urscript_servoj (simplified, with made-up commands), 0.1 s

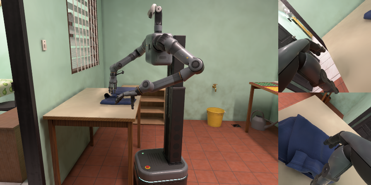R joints 12 75 -44 121 82 -45 -43, 405 -236 101, -2 -8 -100, 22 97 -8, 96, tips 17 -13 121, 29 105 124, 6 107 125, -18 107 121. L joints -46 45 -17 126 -6 -11 31, 349 267 104, 32 -10 -94, -90 30 -33, 96, tips 17 13 122, 29 -105 124, 6 -108 124, -18 -107 121. Torso joints 771. Base. Camera 461 1630 520, -15 -96 -23, -99 16 0
right: servoj([0.2027, 1.3159, -0.7670, 2.1145, 1.4397, -0.7853, -0.7481])
right: rq_move(0)
right: set_thumb([0.017, -0.013, 0.121])
right: set_index([0.029, 0.105, 0.124])
right: set_middle([0.006, 0.107, 0.125])
right: set_ring([-0.018, 0.107, 0.121])
left: servoj([-0.8079, 0.7932, -0.2895, 2.2046, -0.0977, -0.1963, 0.5437])
left: rq_move(0)
left: set_thumb([0.017, 0.013, 0.122])
left: set_index([0.029, -0.105, 0.124])
left: set_middle([0.006, -0.108, 0.124])
left: set_ring([-0.018, -0.107, 0.121])
set_torso([0.771])
set_base([0.000, 0.000, 0.0000])

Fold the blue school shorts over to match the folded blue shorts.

right: servoj([0.2024, 1.3132, -0.7679, 2.1111, 1.4399, -0.7843, -0.7513])
right: set_index([0.029, 0.107, 0.123])
left: set_thumb([0.017, 0.013, 0.121])
left: set_index([0.030, -0.106, 0.124])
left: set_middle([0.006, -0.107, 0.124])
left: set_ring([-0.018, -0.106, 0.121])
set_base([0.000, 0.000, -0.0001])
